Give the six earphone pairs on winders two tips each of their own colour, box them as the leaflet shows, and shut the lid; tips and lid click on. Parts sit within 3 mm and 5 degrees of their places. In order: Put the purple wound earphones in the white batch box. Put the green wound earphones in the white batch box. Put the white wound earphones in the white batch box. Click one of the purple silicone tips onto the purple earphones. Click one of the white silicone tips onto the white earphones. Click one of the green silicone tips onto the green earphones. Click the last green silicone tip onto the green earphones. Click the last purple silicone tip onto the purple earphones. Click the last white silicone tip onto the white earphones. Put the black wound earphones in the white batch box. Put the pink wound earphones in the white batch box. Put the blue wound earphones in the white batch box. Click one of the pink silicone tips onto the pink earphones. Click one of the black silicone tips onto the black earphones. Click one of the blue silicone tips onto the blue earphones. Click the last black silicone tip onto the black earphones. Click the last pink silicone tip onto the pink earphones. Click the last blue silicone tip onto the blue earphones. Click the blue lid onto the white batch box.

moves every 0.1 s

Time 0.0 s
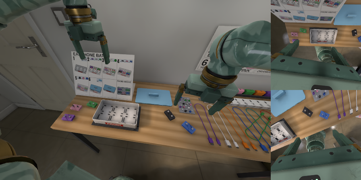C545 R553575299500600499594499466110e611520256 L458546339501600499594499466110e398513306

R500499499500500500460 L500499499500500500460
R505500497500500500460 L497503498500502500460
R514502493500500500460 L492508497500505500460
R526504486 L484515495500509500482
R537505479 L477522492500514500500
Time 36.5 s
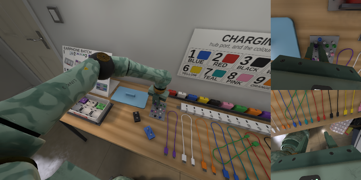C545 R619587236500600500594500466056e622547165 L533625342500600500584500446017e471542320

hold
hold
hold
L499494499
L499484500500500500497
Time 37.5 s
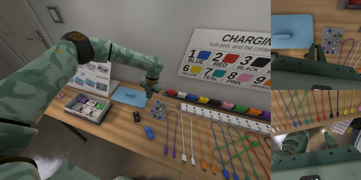C545 R619587236500600500594500466056e622547165 L517608343500600500584500446009e456528323

L444496502
L444499502
L444500502
L444500502
L443500502
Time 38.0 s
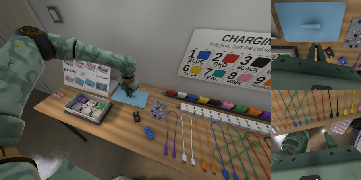C545 R619587236500600500594500466056e622547165 L487607344501600500585500447009e427525323

L444500502
L444500501
L444500501
L443500502e454514477
L444500502
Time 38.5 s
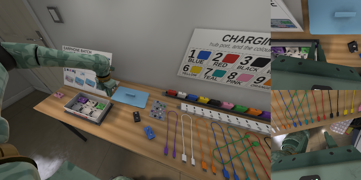C545 R619587236500600500594500466056e622547165 L457607345501600500584499446009e400529312

L443501502
L444500502500499501500
L444500502
L444500502
L445501501
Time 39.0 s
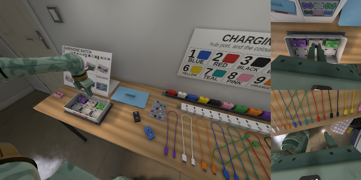C545 R619587236500600500594500466056e622547165 L427607346501600500585499447009e380536296

L453502501
L465502501
L479502501
hold
L498500499
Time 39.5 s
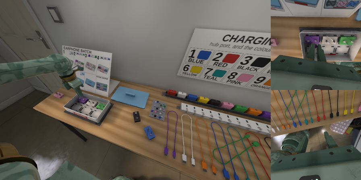C545 R619587236500600500594500466056e622547165 L413608347501600500585500447009e374540288

hold
hold
L500509500
L500518501
L500517501
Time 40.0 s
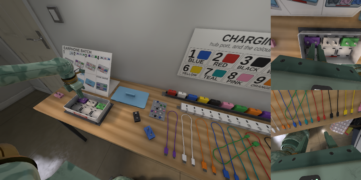C545 R619587236500600500594500466056e622547165 L413613347500600500585500447009e375540288

L500512500
L501508499500500500500
L500505499
L500504500
L500504500
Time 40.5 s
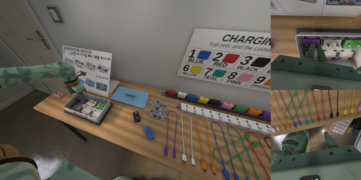C545 R619587236500600500594500466056e622547165 L413617347500600500585500447011e375541290

L500504500
L500504500
L500504500
L500504500
hold
hold
